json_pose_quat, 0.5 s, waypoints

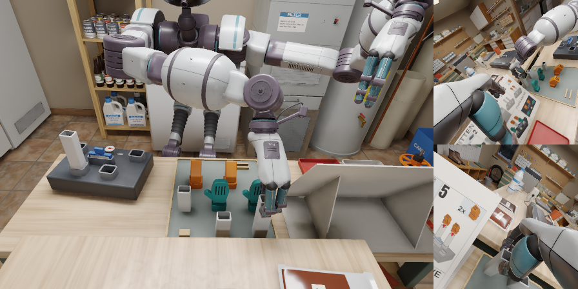R 856 343 141, 0 0 -100, 99 16 0, 22, tips 21 36 153, 34 78 155, 9 79 154. L 621 574 354, 1 0 -100, -91 42 0, 119, tips 22 14 152, 30 -130 154, 6 -130 154. Base. Camera 1287 248 608, -80 -7 -59, -12 99 5
{"right": {"position": [0.856, 0.343, 0.141], "rotation": [0.001, 0.649, 0.761, 0.002], "gripper": 0.022, "thumb": [0.021, 0.036, 0.153], "index": [0.034, 0.078, 0.155], "middle": [0.009, 0.079, 0.154]}, "left": {"position": [0.621, 0.574, 0.354], "rotation": [0.003, -0.540, 0.842, 0.000], "gripper": 0.119, "thumb": [0.022, 0.014, 0.152], "index": [0.030, -0.130, 0.154], "middle": [0.006, -0.130, 0.154]}, "base": [0.000, 0.000, 0.000]}

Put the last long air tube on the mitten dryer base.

{"right": {"position": [0.852, 0.320, 0.230], "rotation": [0.000, 0.653, 0.758, 0.003], "gripper": 0.007, "thumb": [0.024, 0.059, 0.146], "index": [0.032, 0.064, 0.151], "middle": [0.008, 0.067, 0.150]}, "left": {"position": [0.621, 0.573, 0.354]}}
